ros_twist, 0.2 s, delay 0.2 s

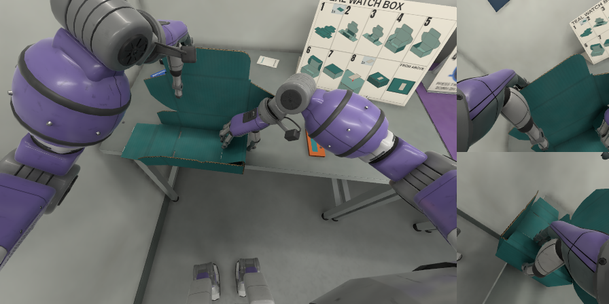R 392 -81 911, -1 -5 -100, 22 97 -5, 60, tips 21 30 124, 21 106 124, 5 103 126, -13 107 121. L 475 52 1118, 24 -6 -97, -94 22 -25, 96, tips 11 12 123, 21 -106 124, 4 -108 125, -13 -107 121. Base. Head -6 60. Camera 103 -7 1388, 50 -5 -87, -10 -99 0

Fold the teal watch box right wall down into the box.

right_twist: {linear: {x: 0.000, y: 0.000, z: 0.000}, angular: {x: 0.00, y: 0.00, z: 0.00}}
right_gripper: {position: 0.043}
right_thumb: {thumb_x: -0.005, thumb_y: 0.005, thumb_z: 0.001}
right_index: {index_x: -0.004, index_y: -0.030, index_z: 0.004}
right_middle: {middle_x: 0.000, middle_y: 0.000, middle_z: 0.000}
right_ring: {ring_x: -0.001, ring_y: -0.038, ring_z: -0.004}
left_twist: {linear: {x: 0.000, y: 0.000, z: 0.000}, angular: {x: 0.00, y: 0.00, z: 0.00}}
left_gripper: {position: 0.096}
left_thumb: {thumb_x: 0.000, thumb_y: 0.000, thumb_z: 0.000}
left_index: {index_x: 0.000, index_y: 0.000, index_z: 0.000}
left_middle: {middle_x: 0.000, middle_y: 0.000, middle_z: 0.000}
left_ring: {ring_x: 0.000, ring_y: 0.000, ring_z: 0.000}
cmd_vel: {linear: {x: 0.000, y: 0.000}, angular: {z: 0.00}}
head: {pan: 0.00, tilt: 0.00}
